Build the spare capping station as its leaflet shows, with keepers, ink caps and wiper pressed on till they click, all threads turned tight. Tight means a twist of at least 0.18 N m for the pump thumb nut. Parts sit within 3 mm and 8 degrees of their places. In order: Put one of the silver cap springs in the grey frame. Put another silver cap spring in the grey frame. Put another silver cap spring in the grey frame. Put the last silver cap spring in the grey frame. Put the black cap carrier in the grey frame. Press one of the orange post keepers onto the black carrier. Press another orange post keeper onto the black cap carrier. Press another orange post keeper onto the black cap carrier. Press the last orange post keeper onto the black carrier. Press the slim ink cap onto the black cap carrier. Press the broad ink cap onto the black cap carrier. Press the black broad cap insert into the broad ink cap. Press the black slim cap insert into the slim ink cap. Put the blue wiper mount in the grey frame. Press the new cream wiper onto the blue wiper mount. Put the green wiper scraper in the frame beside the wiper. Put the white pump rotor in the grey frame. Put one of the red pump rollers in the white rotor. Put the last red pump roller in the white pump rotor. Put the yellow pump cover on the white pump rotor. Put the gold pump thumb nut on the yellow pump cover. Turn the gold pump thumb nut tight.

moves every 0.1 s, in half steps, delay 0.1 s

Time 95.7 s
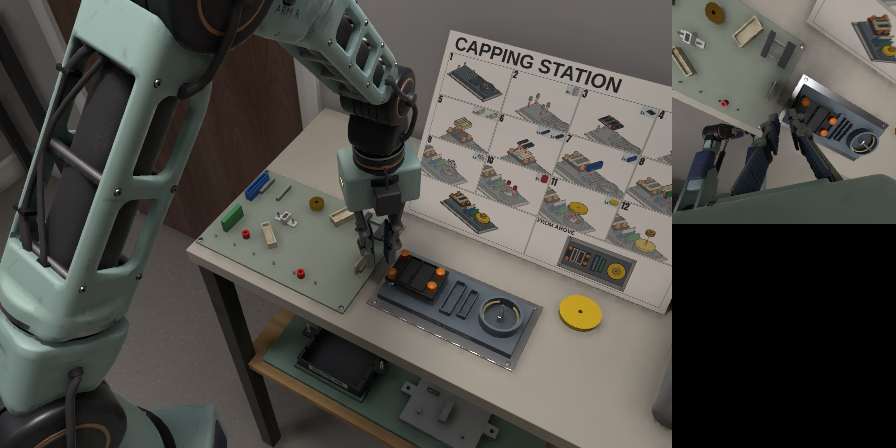C547 R500674399499600500600501510017e471540346

R431498541500564500500
R436500536500566500500
R438500535500564500500
R438500535500564500500
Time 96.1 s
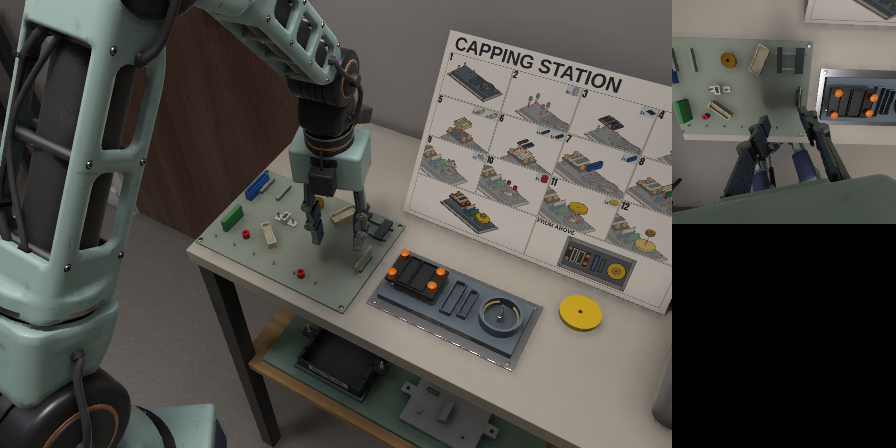C547 R486673407499600500592501462056e461539353

R438500537500566500500
R437500539500564500500
R437502539499564502500
R435506538501562502500
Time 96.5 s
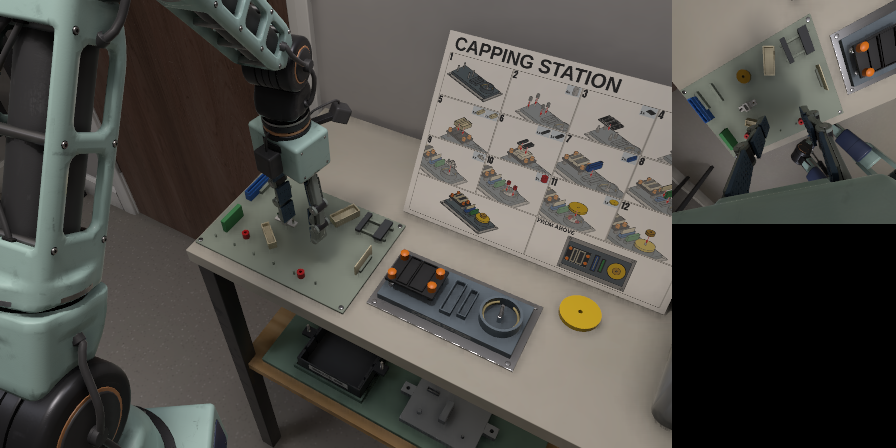C547 R472674415499600500563500422056e451539359

R438514537502556501500
R451524528500544500500
R468530518500530500500
R487528509500514500500
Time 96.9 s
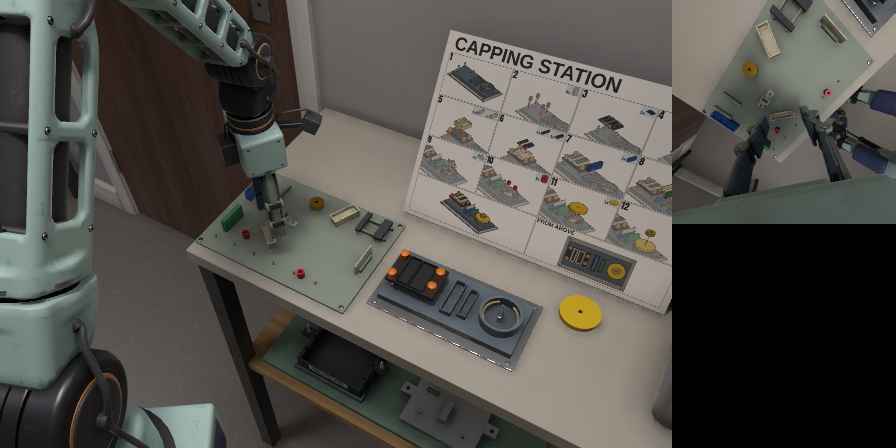C547 R461678421499600500533500406056e444543365

R497520503502504501500
R501514498
R501508498
R500504500
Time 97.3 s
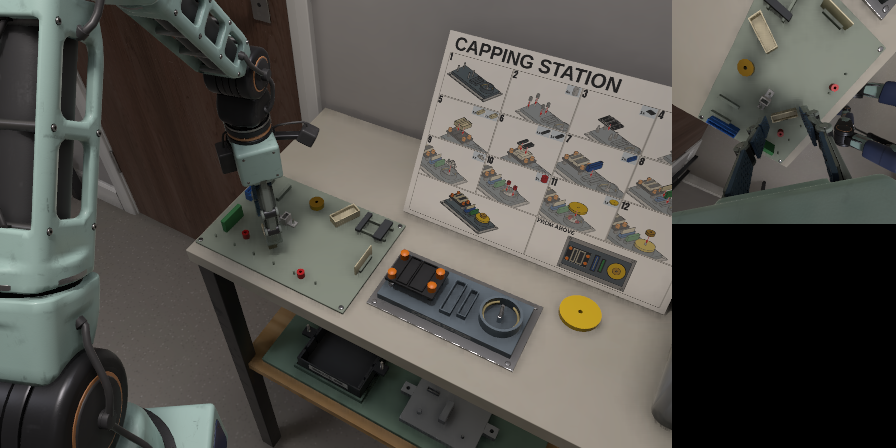C547 R460682421499600501532501405056e444544367

hold
hold
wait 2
R500510500
R500518500
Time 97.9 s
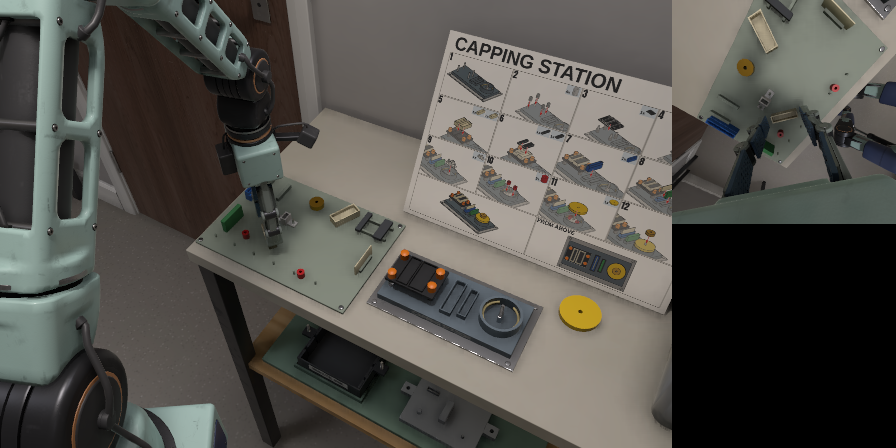C547 R460683421499600501532501405056e444545367

R500518500
R500514500
R499510502
R499506502
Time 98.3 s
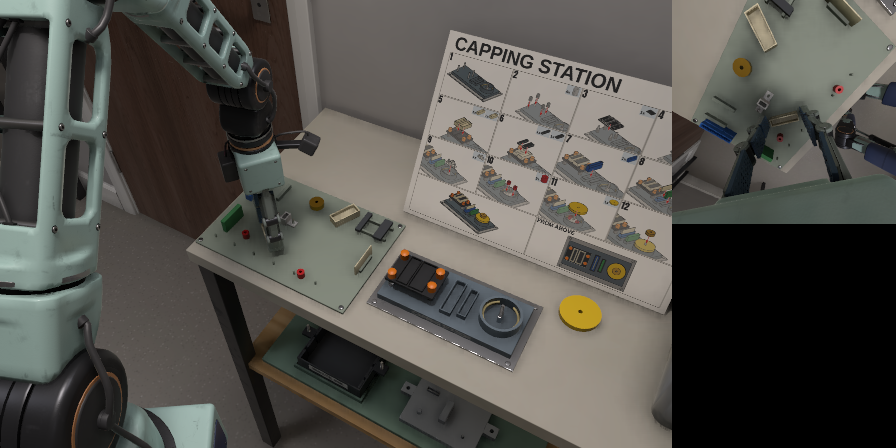C547 R461686421499600501532501405056e445546369

hold
hold
R500500500498500499484
hold
hold
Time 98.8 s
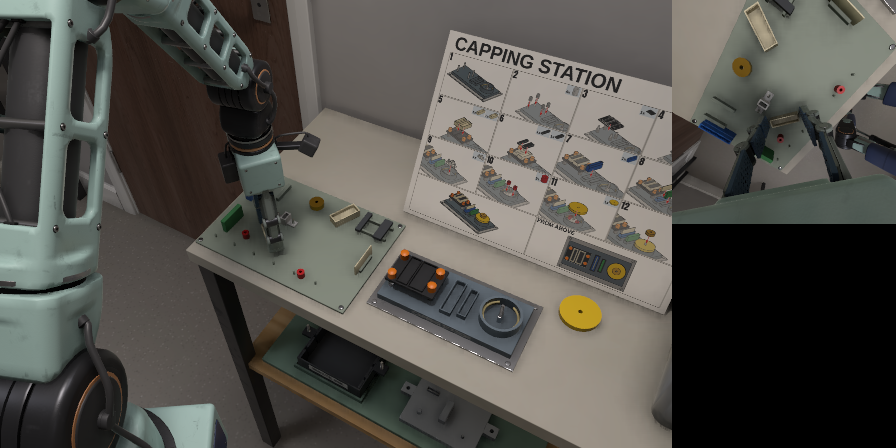C547 R460686422499600500532500405051e444547370

R501500498
hold
hold
R500500500502500501490
